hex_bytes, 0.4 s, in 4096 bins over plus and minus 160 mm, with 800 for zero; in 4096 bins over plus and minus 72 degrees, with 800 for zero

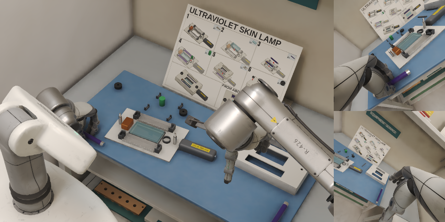R 184 947 821, 0 100 0, 60 0 80, 104, tips 9 -10 133, 25 112 135, 7 113 135, -11 113 131. L -226 1286 1213, 0 100 -1, -56 -1 -83, 16, tips 16 -35 134, 26 -67 135, 7 -68 135, -11 -44 71. Base. Camera 1315, 1 70 72, 100 -2 0

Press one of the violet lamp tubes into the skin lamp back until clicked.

800800800800800800000800800800800800800800800800800800800800800800800800800FFF8017C87F080082580080080E802800800800800800800
